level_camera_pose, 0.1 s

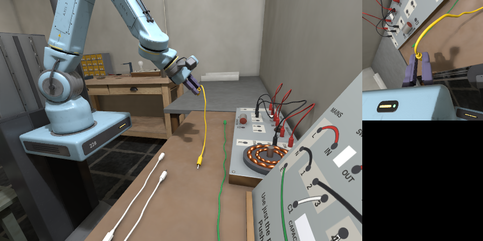R 41 118 592, 64 77 6, -54 50 -67, 11. Base. Camera 304, -2 35 94, 100 7 0
R510530398564577506446550433011 B500500500

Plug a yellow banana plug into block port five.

R517530401568573503455545423000
